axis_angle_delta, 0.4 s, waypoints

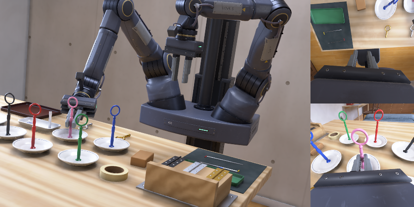R 634 -254 854, 88 28 -37, 31 -95 1, 9. L 487 32 1030, 0 0 -100, -25 -97 0, 28. Camera 1753 424 1223, -92 -34 -21, -36 92 12

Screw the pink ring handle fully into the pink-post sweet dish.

right position: 0.0 0.0 0.0; rotation: -0.36 -0.30 0.88 0.1; gripper: 3.2
left position: 0.0 0.0 0.0; rotation: -0.12 -0.88 -0.47 0.3
